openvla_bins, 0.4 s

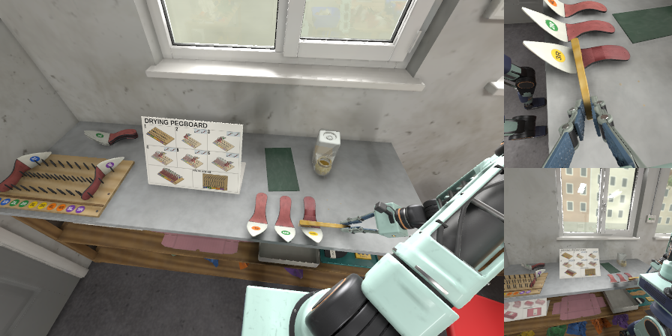R 355 218 770, -56 34 75, 10 -88 47, 13. Base. Head 6 49. Camera 758, 0 -66 -75

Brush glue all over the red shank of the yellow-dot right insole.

157 131 125 128 131 128 16 128 128 128 128 128
